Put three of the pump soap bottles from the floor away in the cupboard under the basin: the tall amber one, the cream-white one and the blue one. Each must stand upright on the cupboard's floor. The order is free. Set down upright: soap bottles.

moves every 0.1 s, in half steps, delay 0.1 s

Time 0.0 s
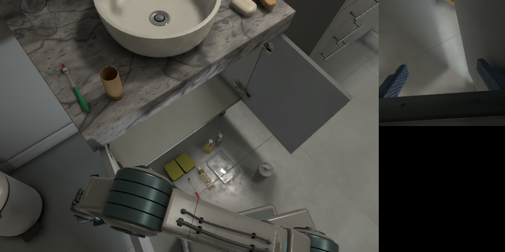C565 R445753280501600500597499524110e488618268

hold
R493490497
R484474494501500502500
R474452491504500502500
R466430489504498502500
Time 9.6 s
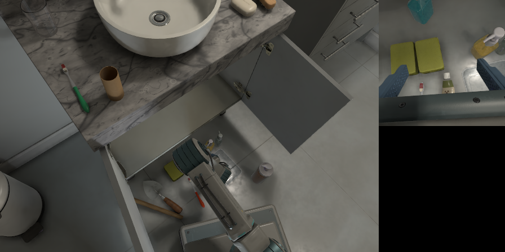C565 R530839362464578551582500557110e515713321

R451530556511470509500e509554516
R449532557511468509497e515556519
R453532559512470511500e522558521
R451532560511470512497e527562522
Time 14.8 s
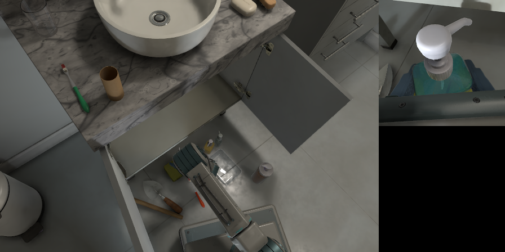C565 R502839362432557546556500583070e514723322

R491398472500512500500e481398465
R483392485500510500500e486392459
R475394495498510501500
R464404510500510500500
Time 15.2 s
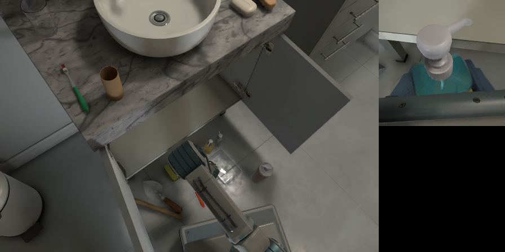C565 R499817358436558551562500578070e511700313

R452418526500510500500
R437438543501510502500
R426456555501508502500
R422476563500508500500e486494480
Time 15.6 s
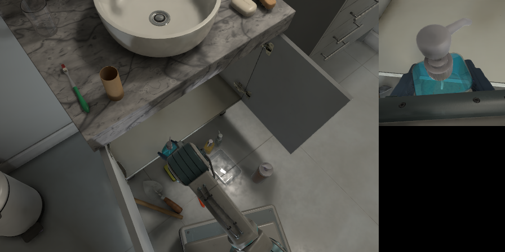C565 R484803368440557556568500573070e511687306

R421488569500508500500e480512489
R424500566500508500500
R433506561500506500500
R448508545500504500500
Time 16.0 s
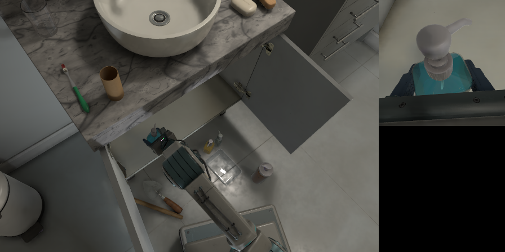C565 R469803381443557558572500570070e507691305

R465506531
R482504517500502500500
hold
hold
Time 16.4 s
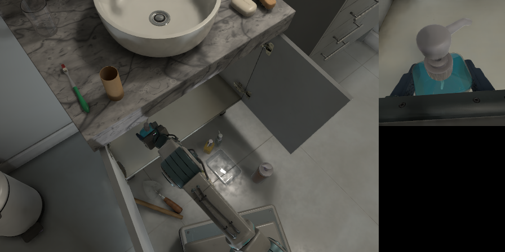C565 R464804385444558559573500569070e506694306

hold
R500510500
R500522500
R502524499
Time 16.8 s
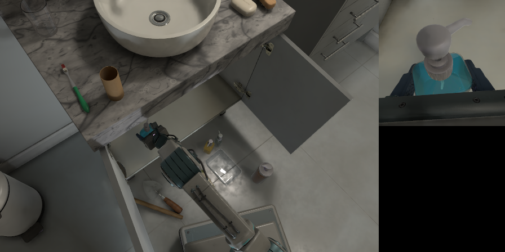C565 R464807385444558559573500569070e506697307

R502520499
R500514500
R500508500500500500535
R500502500
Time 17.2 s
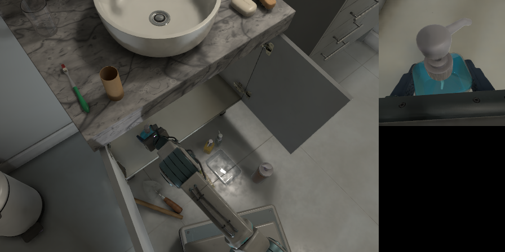C565 R464810385444557559573500569082e505699308

hold
hold
hold
hold
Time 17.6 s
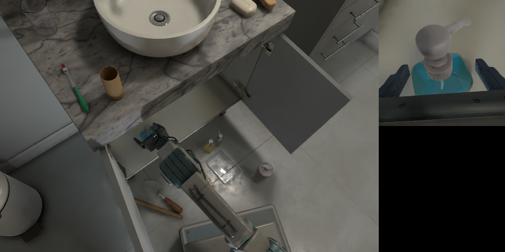C565 R464810385444558559573500569105e505700308

hold
Re513498513
Re527492522
hold
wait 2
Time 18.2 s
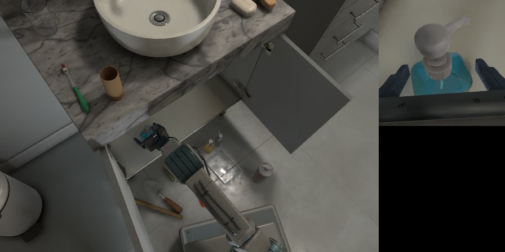C565 R465810385444558559573500569105e508698310

R500500500e506498505
hold
hold
R511498488
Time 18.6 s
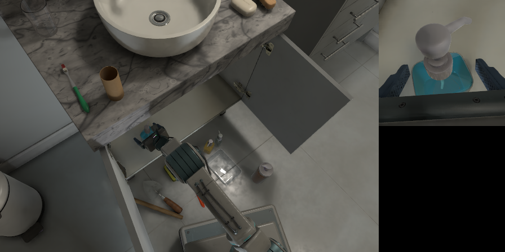C565 R464810385444558559573500569105e509698311

R525496473499498498500
R537494455498494497500
R544494441495492496493
R545494423494490495500
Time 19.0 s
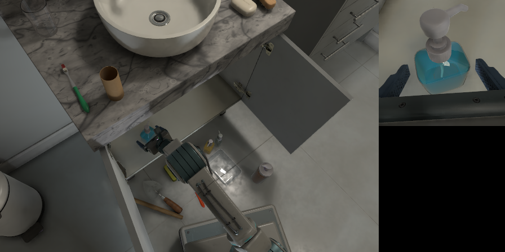C565 R470809378443559557571500571105e511693310

R542498408494488495493
R533508400494486492500e493474476
R525518398493484490493e483488475
R513528409493484493500
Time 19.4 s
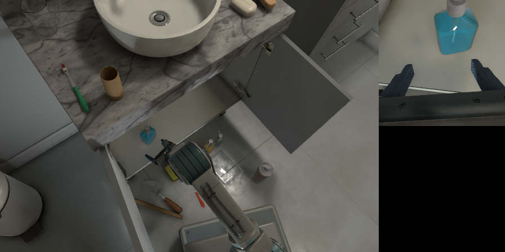C565 R479810358441565549564500577084e510687305

R506534423494486495493
R499534442495490493500
R498524462497494495493
R499514481
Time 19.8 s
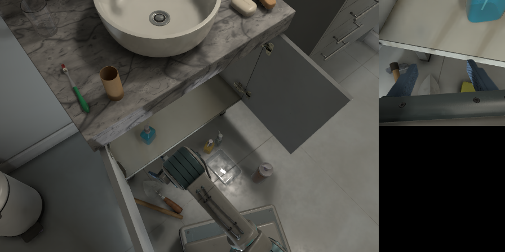C565 R480816343441569541557500582070e507689304

R500504493500498500493
hold
R501500502500500500493
hold
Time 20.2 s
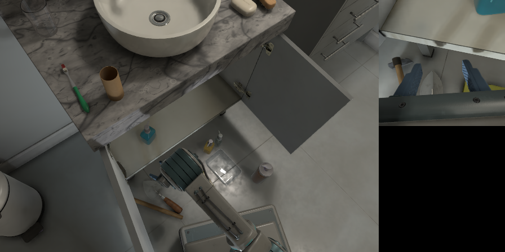C565 R480818341440569540556500583057e507690304

R500500500500500500493
hold
R497506495499498498493
R494528480498494497500e493520505
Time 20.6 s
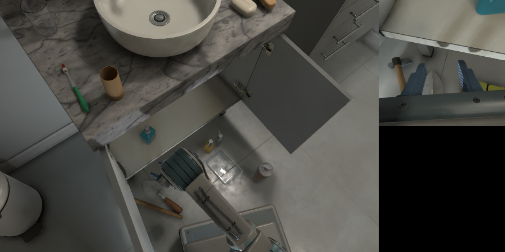C565 R480818341440570540556500583042e506690304

R489562456497488492500e487544513
R486594430495482486500e482568520
R486610408494478485500e481582522
R487610400494478487500e487588523
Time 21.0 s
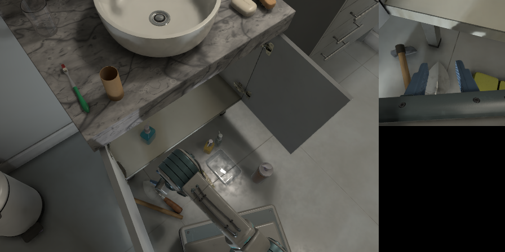C565 R477833330442575532547499589043e503704307

R492594406493482490500e496582522
R494568427494486492500e497558514
R498536458497492495500e496530505
R500512486e499510503
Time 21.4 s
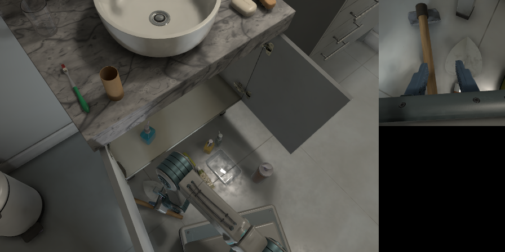C565 R475851311444580521535499594043e502717310

hold
R500500500
hold
R499504498
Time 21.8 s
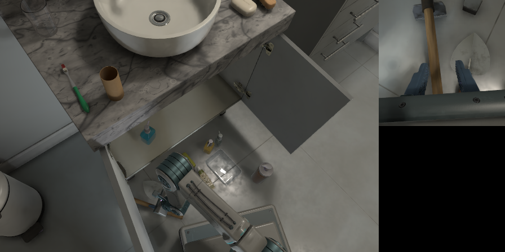C565 R475852311444580521535500594043e502717310

R499516491499496498500
R501534484498494497500
R504554481497494495500
R505564479498496494500
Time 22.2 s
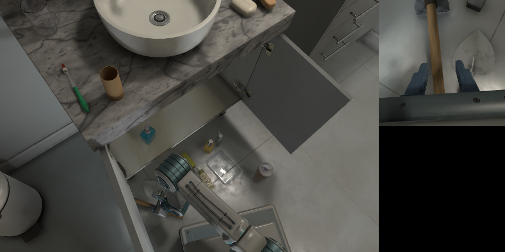C565 R475857309445581519532500595043e501723310

R506560484
R507548493
R506536498
R503524501
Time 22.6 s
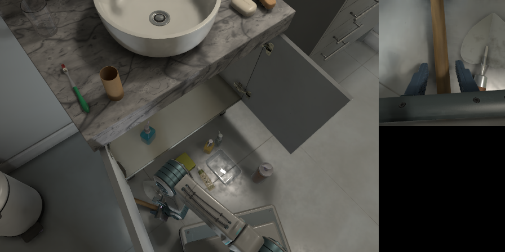C565 R477869306447583517531500595043e499734309

R503512501
hold
hold
R499500498499500498460
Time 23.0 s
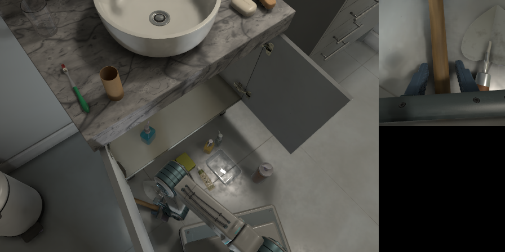C565 R477871306447583518531500595043e500736309

R499500498500500500460
R500500500500500500460
hold
hold
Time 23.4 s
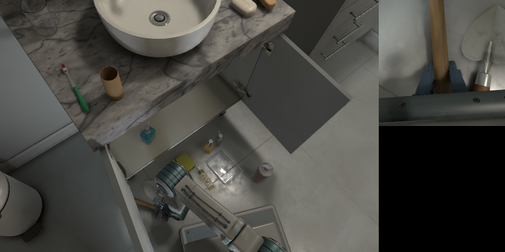C565 R477871306447583517531500595021e500736309

R500500500
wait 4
R497490499
R492482498500496500500
R475478495501490502500
R460484491501486502500
